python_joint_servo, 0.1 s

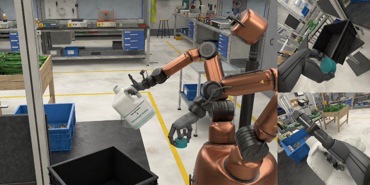R joints -84 -11 -112 115 37 -4 11, 493 -441 293, 74 42 -53, 36 -91 -21, 17, tips 103 4 28, 17 35 63, 4 30 58, -14 26 49. L joints -4 -21 0 125 -36 44 27, 350 259 357, -1 0 -100, -98 -18 1, 40, tips 13 -12 104, 20 -64 105, 5 -65 105, -8 -36 47. Torso joints 174. Camera 614 1250 897, -11 -94 -33, -99 11 0
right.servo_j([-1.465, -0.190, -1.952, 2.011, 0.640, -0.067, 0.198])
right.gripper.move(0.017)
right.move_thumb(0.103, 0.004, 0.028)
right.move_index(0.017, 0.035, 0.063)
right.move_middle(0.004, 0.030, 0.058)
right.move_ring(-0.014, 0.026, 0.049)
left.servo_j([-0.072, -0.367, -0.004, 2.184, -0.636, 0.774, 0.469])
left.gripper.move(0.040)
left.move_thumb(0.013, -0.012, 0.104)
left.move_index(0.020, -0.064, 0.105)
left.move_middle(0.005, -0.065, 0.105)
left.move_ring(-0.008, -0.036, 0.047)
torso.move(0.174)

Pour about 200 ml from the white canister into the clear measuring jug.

right.servo_j([-1.604, 0.007, -2.249, 1.922, 0.511, 0.223, 0.355])
right.move_thumb(0.103, 0.003, 0.028)
right.move_index(0.017, 0.035, 0.061)
right.move_middle(0.004, 0.032, 0.054)
right.move_ring(-0.015, 0.028, 0.046)
left.servo_j([-0.072, -0.373, -0.008, 2.189, -0.635, 0.772, 0.464])
left.gripper.move(0.025)
left.move_thumb(0.015, -0.046, 0.094)
left.move_index(0.018, -0.047, 0.101)
left.move_middle(0.004, -0.048, 0.100)
